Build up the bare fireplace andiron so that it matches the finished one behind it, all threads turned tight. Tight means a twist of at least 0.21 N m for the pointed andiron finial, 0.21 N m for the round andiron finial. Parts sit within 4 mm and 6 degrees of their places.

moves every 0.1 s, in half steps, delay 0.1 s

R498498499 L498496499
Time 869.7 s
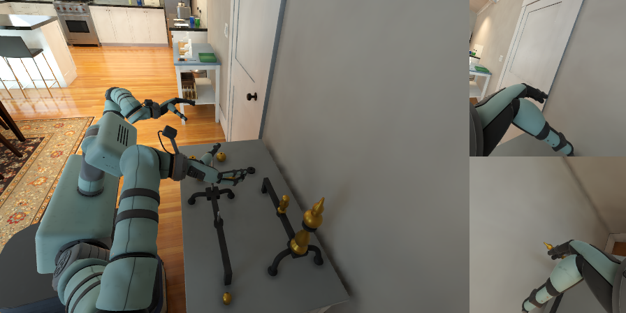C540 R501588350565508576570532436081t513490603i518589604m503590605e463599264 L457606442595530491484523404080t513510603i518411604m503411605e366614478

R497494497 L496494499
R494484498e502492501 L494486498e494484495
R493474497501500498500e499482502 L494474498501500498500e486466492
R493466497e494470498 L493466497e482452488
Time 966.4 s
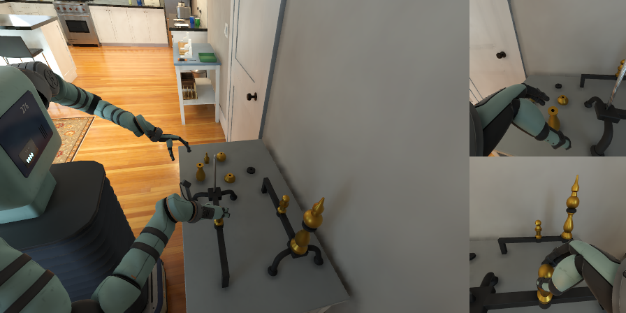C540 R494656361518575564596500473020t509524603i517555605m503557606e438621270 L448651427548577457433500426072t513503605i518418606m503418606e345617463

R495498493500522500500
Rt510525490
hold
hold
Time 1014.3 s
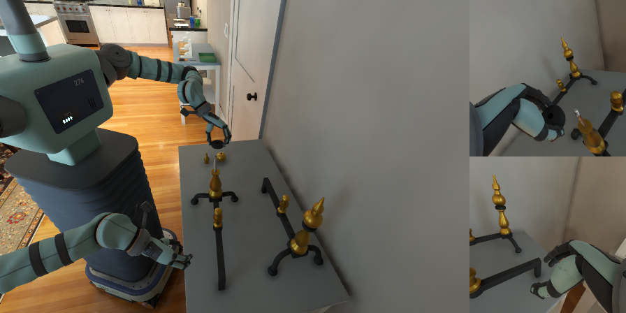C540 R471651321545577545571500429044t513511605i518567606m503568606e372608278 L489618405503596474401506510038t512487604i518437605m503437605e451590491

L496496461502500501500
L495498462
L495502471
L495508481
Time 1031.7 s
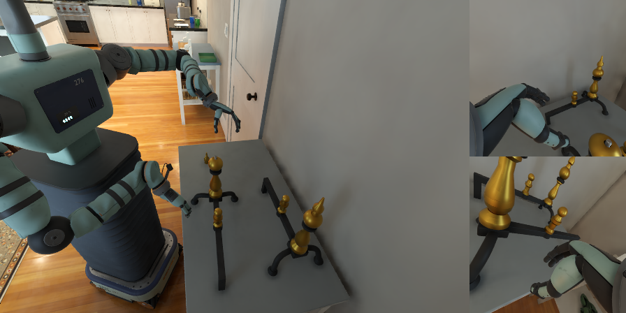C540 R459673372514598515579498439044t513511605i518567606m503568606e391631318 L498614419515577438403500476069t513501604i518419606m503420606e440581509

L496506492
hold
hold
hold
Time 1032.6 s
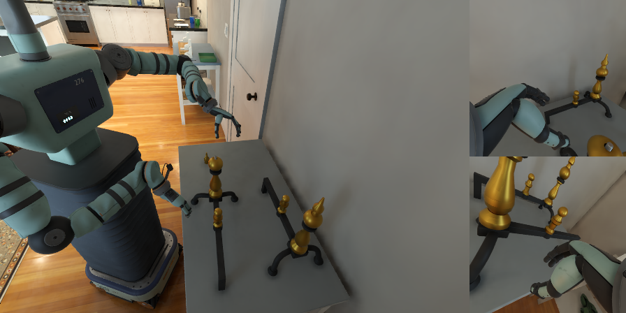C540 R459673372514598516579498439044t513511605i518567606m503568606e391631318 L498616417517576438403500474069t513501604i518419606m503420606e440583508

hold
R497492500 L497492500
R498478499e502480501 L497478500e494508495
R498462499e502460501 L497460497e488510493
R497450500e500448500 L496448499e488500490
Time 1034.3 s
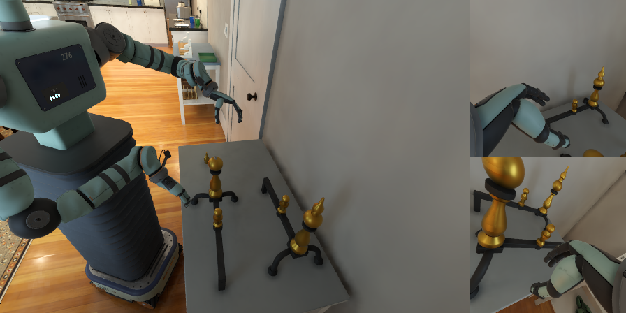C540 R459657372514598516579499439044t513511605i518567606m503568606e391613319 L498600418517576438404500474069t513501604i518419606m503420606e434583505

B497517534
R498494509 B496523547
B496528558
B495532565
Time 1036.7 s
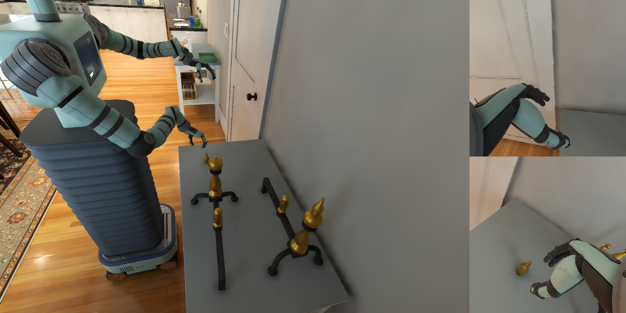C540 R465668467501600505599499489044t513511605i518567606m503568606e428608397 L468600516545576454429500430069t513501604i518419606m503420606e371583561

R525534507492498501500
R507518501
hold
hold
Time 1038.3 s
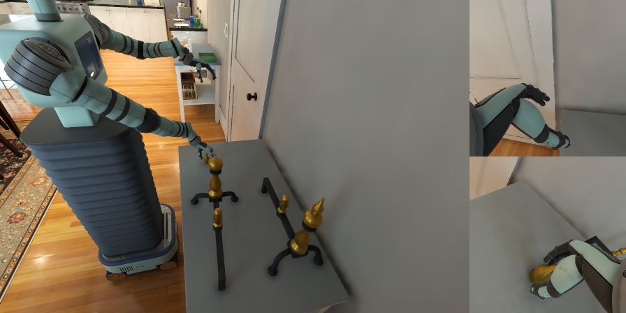C540 R471691468500600500599499490044t513511605i518567606m503568606e423603415 L468600517545576454429500430069t513501604i518419606m503420606e371583561

hold
hold
hold
R496496499
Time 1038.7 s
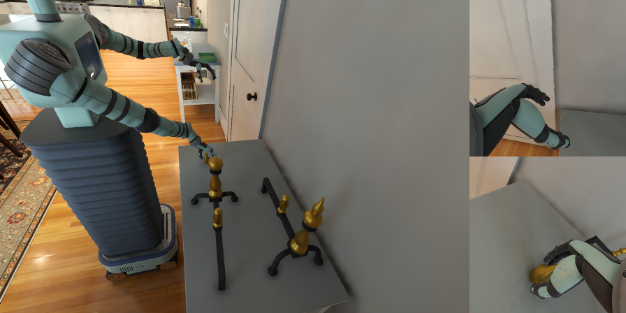C540 R471691468500600500599500490044t513511605i518567606m503568606e423603415 L468599516545576454429500430069t513501604i518419606m503420606e371583561

R496494499
hold
R498496496
hold
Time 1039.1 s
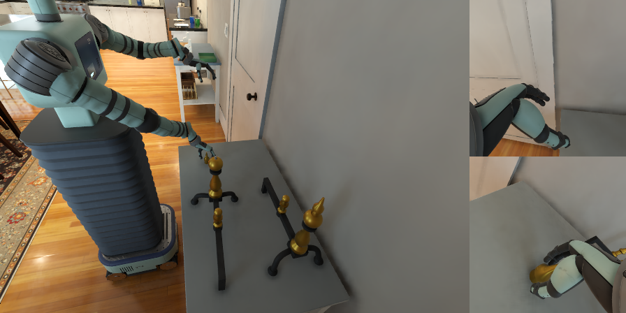C540 R470690469500600500599500490044t513511605i518567606m503568606e423603414 L468600516545576454429500430069t513501604i518419606m503420606e371583561

hold
Rt500505500i500495500m500494500
hold
Rt500505500i500495500m500494500
Rt500504500i500494500m500494500
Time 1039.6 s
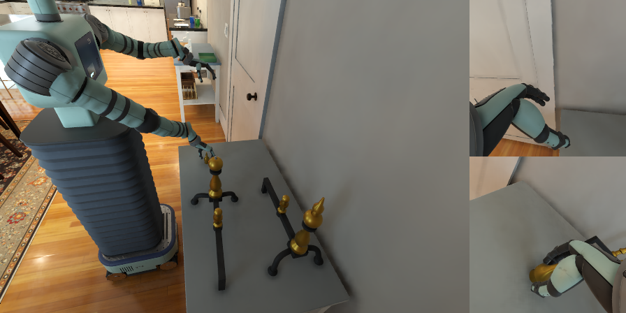C540 R470691469500600500599500490036t513515605i518563606m503563606e423603414 L468600516545576454429500430069t513501604i518419606m503420606e371583561

Rt500504500i500494500m500494500
Rt500504500i500494500m500494500
Rt500505500i500499500m500494500
Rt500501499i500498499m500499499
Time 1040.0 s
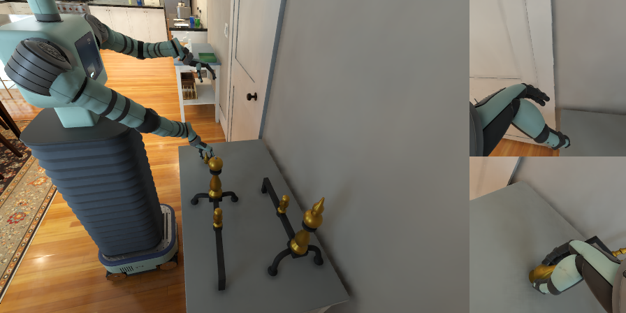C540 R470691469500600500599500490026t513518605i518557606m503557606e423603414 L468600516545576454429500430069t513501604i518419606m503420606e371583561

Rt500507498i500494498m500498498
Rt501514497i500490498m500496498
Rt501517496i500489497m501495498
hold
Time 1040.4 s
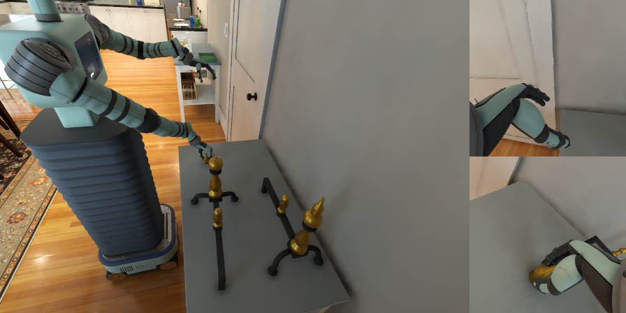C540 R470691469500600500599500490024t513520604i518556605m503556605e423603414 L468600516545576454429500430069t513501604i518419606m503420606e371583561

R500484497t501514497m500495499
R500464497500498500500t501511497i499493498
R499442492502496501500
R501420483502494501500t501513497i499492498
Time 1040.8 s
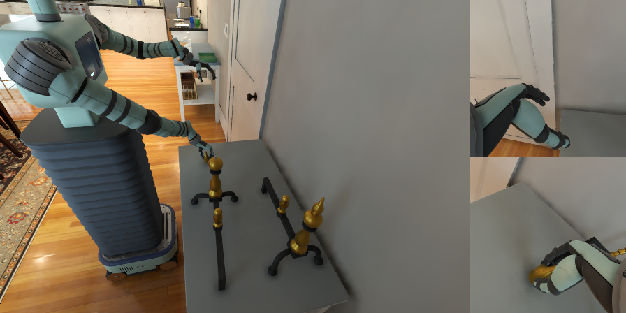C540 R470687469501600500600499490023t513520604i519556605m503556605e426603411 L468600517545576454429500430069t513501604i518419606m503420606e371583561

R505406471500494500500t501515497i499491498m501495498
R510402459500494500500t502516496i499490497e546478424
R511404452500492500500t502517496i499489497m501494498e543472424
R512404450499492502500e537470429
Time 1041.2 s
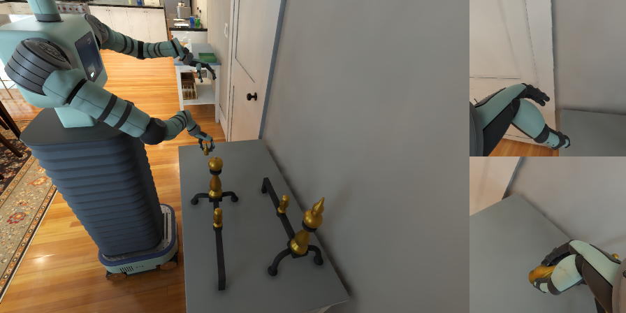C540 R472669463500600500600500495023t513520604i518556605m503556605e436601393 L468599516545576454429500430069t513501604i518419606m503420606e371583561

R512406450499494502500e530470434
R512406450500494500500e527466437
R510406449500492500500e525462440
R510404449499492502500e522460444
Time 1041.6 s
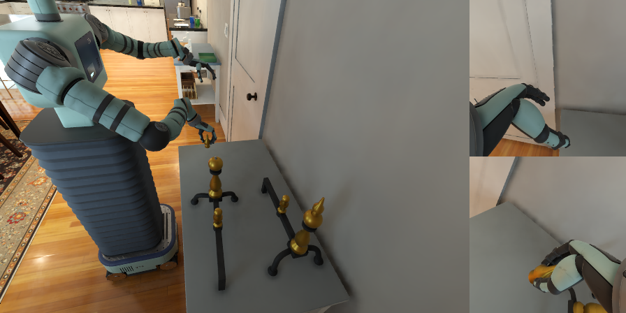C540 R475646451500600501600500501023t513520604i518556605m504556606e444592374 L468600516545576454429500430069t513501604i518419606m503420606e371583561

R510404449499494502500e520456447
R511406448499494502500e517452444
R514410442500492500500e512448440
R516418433500492500500e506444433
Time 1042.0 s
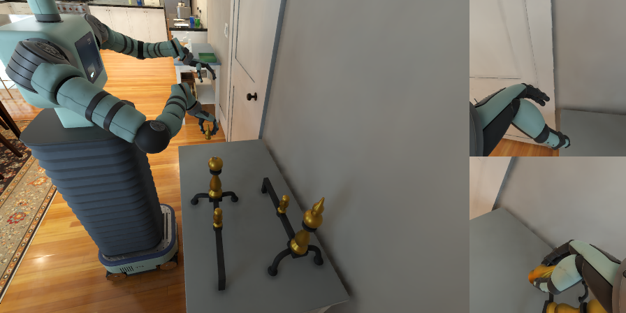C540 R477626440500600500600500507023t513520604i518556606m504556606e448582361 L468599516545576454429500430069t513501604i518419606m503420606e371583561

R518426424499492502500e497446428
R519436415499492502500
R523452408500490500500
R524466404500490500500
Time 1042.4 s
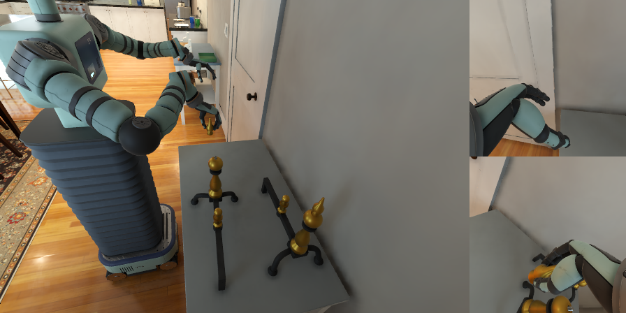C540 R482611423500600500599500514023t513520605i518556606m504556606e444571343 L468599516545576454429500430069t513501604i518419606m503420606e371583561

R522480400499492502500
R523494398499492502500
R522506402500492500500
R520516408498494499500
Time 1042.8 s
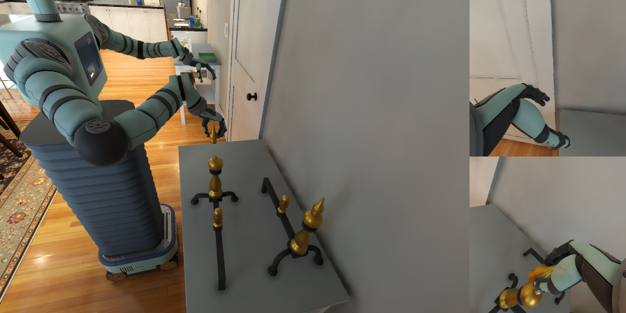C540 R487609401499600500598501521023t513520605i518556606m504556606e432564326 L468599516545576454429500430069t513501604i518419606m503420606e371583561

R516516423498496499500
R511512445500496500500
R506506467
R503500487
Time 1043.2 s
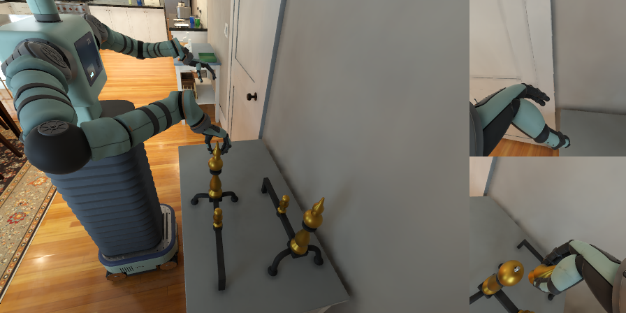C540 R491613386500600500597500524023t513520605i518556606m504556606e425560319 L468599516545576454429500430069t513501604i518419606m503420606e371583561

hold
hold
hold
hold
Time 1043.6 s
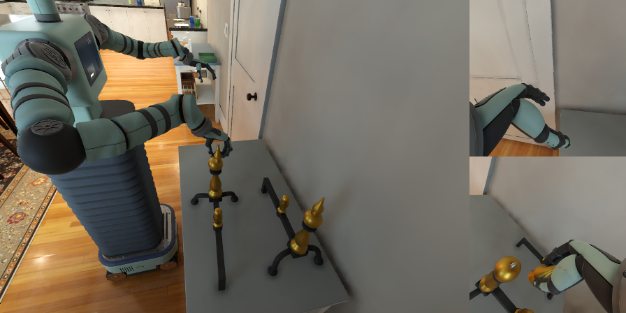C540 R491613385500600500597500524023t513520605i518556606m504556606e425560319 L469599516545576454429500430069t513501604i518419606m503420606e371583561

hold
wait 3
R497498503
hold
hold
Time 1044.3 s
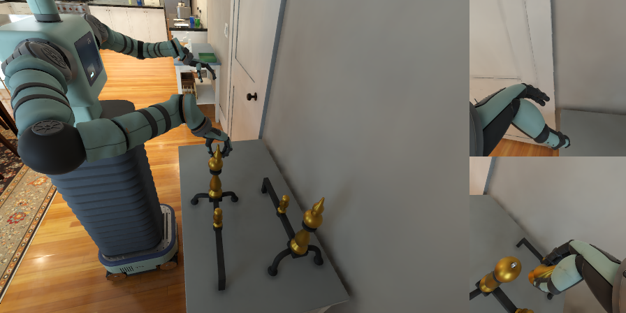C540 R491613385500600500597500524023t513520605i518556606m504556606e425561319 L469599516545576454429500430069t513501604i518419606m503420606e371583561

hold
R493496518
R488496534
R487494541t500516496
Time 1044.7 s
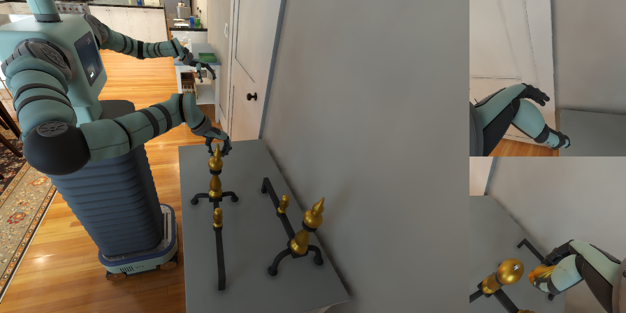C540 R490613389500600500597500524023t513520605i518556606m504556606e427562321 L468599516545576454429500430069t513501604i518419606m503420606e371583561

R489496540
R490502531
R492506519
R495506509
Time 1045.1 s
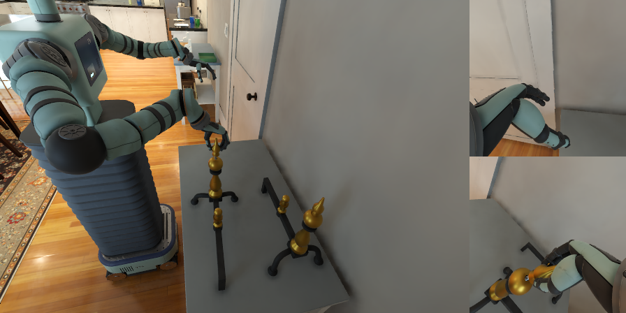C540 R489614396500600500597500524023t513520605i518556605m504556606e430565324 L469600516545576454429500430069t513501604i518419606m503420606e371583561

R497506500
R498508499
R497508500
R497508500
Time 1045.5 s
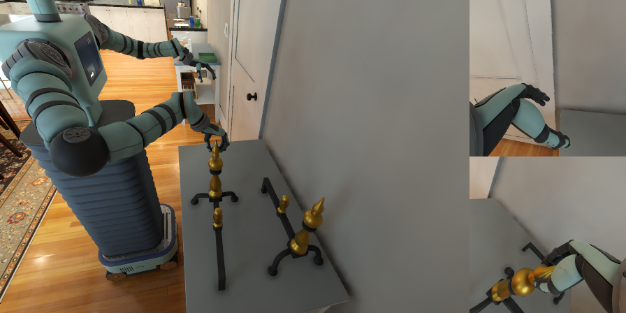C540 R488616396500600500597500524023t513520605i518556605m504556606e430567325 L468599516545576454429500430069t513501604i518419606m503420606e371583561

R497508500
hold
hold
R497498500t502517495
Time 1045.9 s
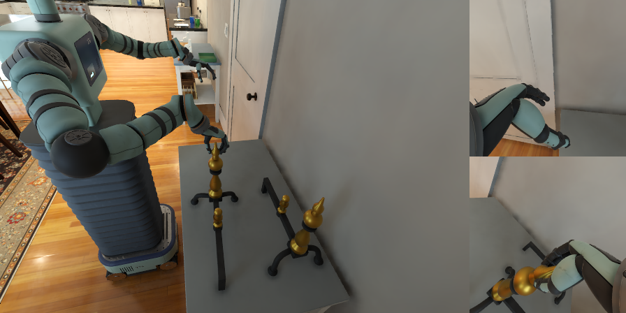C540 R488618396500600500597500524023t512520605i518555605m504556606e430568325 L468599516545576454429500430069t513501604i518419606m503420606e371583561

R497500500500502500500
R496500502500508500500
R494498501500518500500
R494500501500536500500
R496500502500556500500
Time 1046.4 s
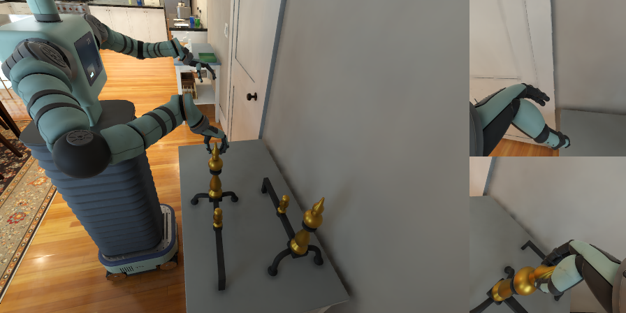C540 R488618396500600500599500514023t512520604i518556605m504556606e432570327 L469599516545576454429500430069t513501604i518419606m503420606e371583561

R496498502500568500500
R496500502500572500500t504516496
R496500502497572500500
R496498502497568500500
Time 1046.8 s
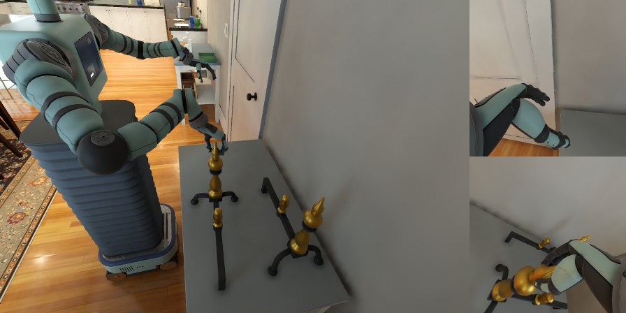C540 R488618396500600501593500464023t512520604i518556606m504556606e439574336 L469599516545576454429500430069t513501604i518419606m503420606e371583561

R495498503500542500500
R495498503500516500500
hold
hold
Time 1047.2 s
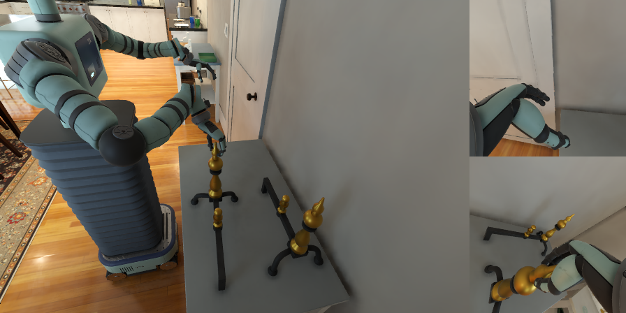C540 R488618396500600500581500441023t512521604i518556606m504557606e441574340 L469599516545576454429500430069t513501604i518419606m503420606e371583561

R496500502500498500500t503512497i499491497m500494498
Rt501504499i500497499m500498499
R496500502500494500500t500499500i500501500m500501500
R496500502502490501500i500501500m500501500
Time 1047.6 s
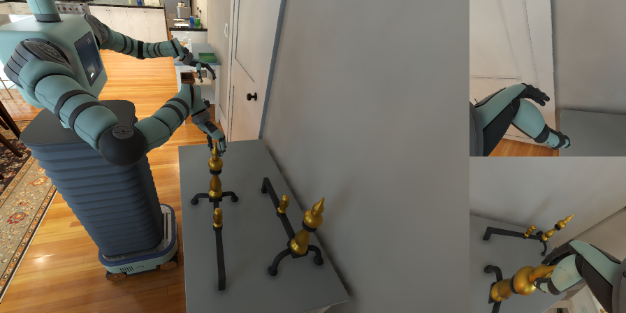C540 R488618396500600500582499442024t513520604i518557606m503557606e441574340 L468599516545576454429500430069t513501604i518419606m503420606e371583561

R497498500502482501500t500498500i500501500m500502500
R497496500500472500500t500497500i500501500m500502500
R497494500500466500500t500494500i500506500m500506500
R497494500500458500500
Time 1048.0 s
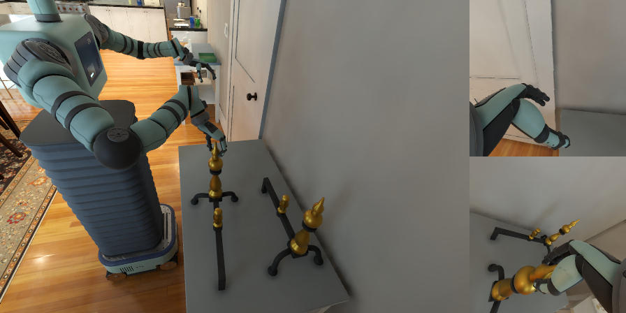C540 R488618396500600500590500457030t513518604i518560606m503560606e438574336 L469599516545576454429500430069t513501604i518419606m503420606e371583561

R498496499500434500500t500497500
R497498497502410501500
R497498497502398501500
R496498499503394500500m500500499
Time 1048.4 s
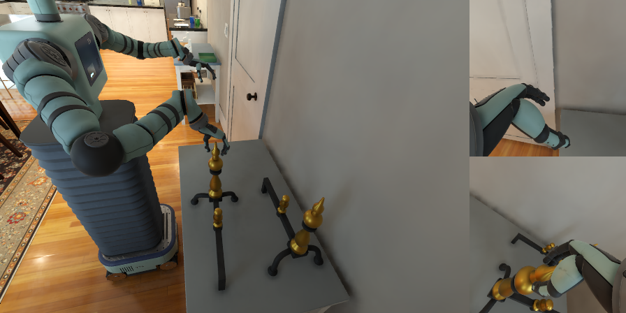C540 R488618396499600499599501511038t512514604i518565606m503565606e430570325 L468599516545576454429500430069t513501604i518419606m503420606e371583561

R497496497503394500500
R498496499501396498500
R500496500503396500500
R501496498502396501500
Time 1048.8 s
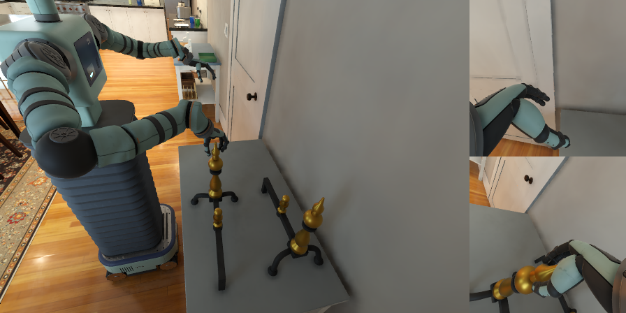C540 R488619396500600499562501579038t512514604i518565606m503565605e428565322 L468599516545576454429500430069t513501604i518419606m503420606e371583561

R500494500502396501500
R497496500502394501500
R497496500500394500500
R497496500500394500500
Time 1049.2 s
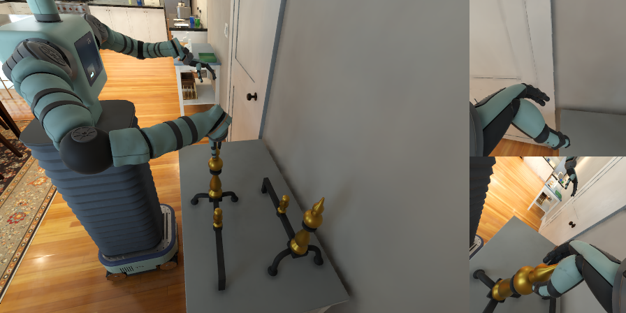C540 R488618395500600500487500599039t512514604i518565606m503565605e437569332 L469599516545576454429500430069t513501604i518419606m503420606e371583561

R497496500500396500500
R499496502500402500500
R499496502497438500500
R497498500496478499500
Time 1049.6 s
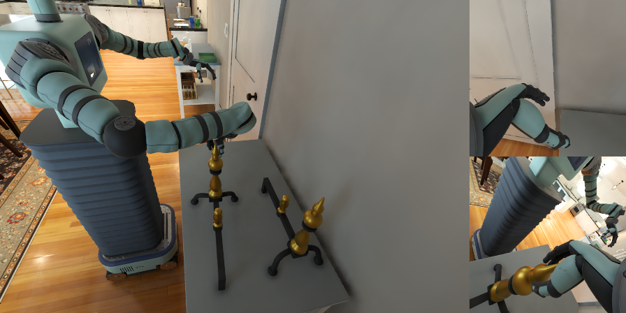C540 R488618396500600502428499570039t512514604i518565606m503565605e445569344 L469599516545576454429500430069t513501604i518419606m503420606e371583561

hold
hold
hold
R498496499
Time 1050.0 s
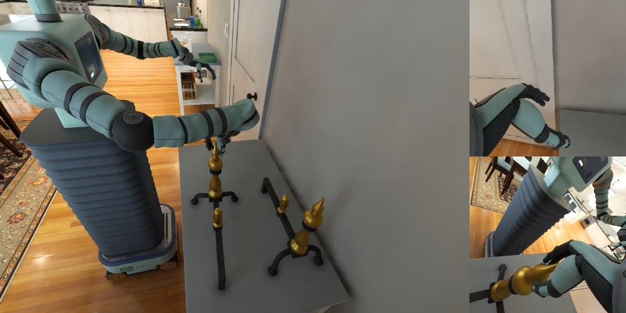C540 R488618396500600500422500562039t512514604i518565606m503565605e447569346 L468599516545576454429500430069t513501604i518419606m503420606e371583561

R498496499
hold
hold
hold
